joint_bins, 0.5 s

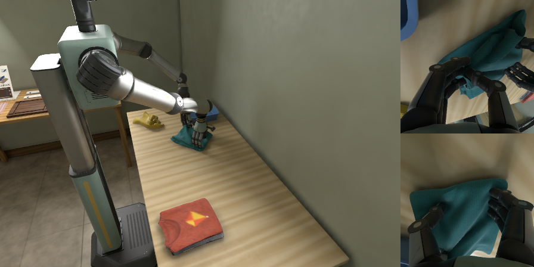R joints 47 -15 -48 25 -52 -57 -129, 545 82 27, 0 0 -100, -75 -66 0, 82, tips 0 -50 145, 23 49 146, 0 49 146, -23 49 146. L joints 65 46 -104 80 -44 5 -136, 509 233 54, 1 -35 -94, 19 -92 34, 0, tips 0 5 142, 23 -3 144, 0 -13 147, -23 -4 144. Torso joints 914. Base. Camera 131 -1022 897, 28 77 -57, 94 -34 0

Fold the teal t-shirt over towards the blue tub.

128 128 128 128 128 128 128 163 128 128 128 128 128 128 128 128 129 128 128 128 125 131 132 129 119 117 159 0 128 128 128 128 128 128 128 129 128 128 128 128 128 128 128 128
